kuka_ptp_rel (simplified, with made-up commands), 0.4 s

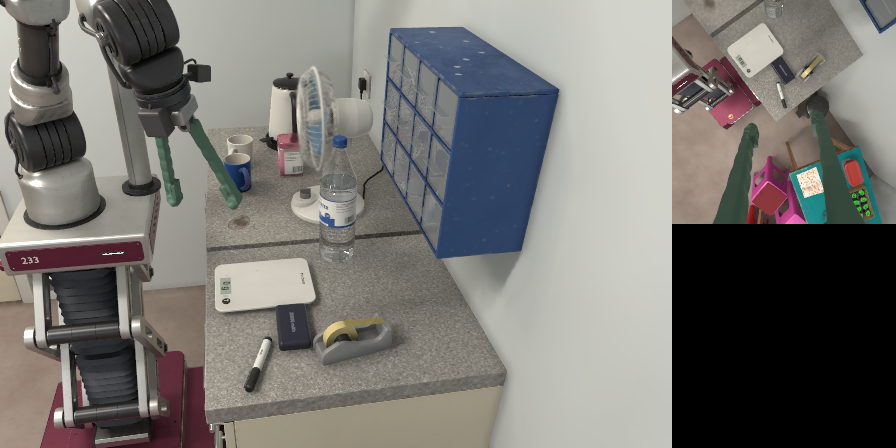R joints -33 23 -2 78 15 79 52, 464 326 412, -14 20 -97, 43 90 12, 80. Torso joints 299. Camera 1214 371 827, -83 17 -53, 18 98 3

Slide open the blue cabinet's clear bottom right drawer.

PTP_REL {A1 -4.98, A2 3.76, A3 1.01, A4 1.17, A5 11.12, A6 -10.50, A7 19.34}
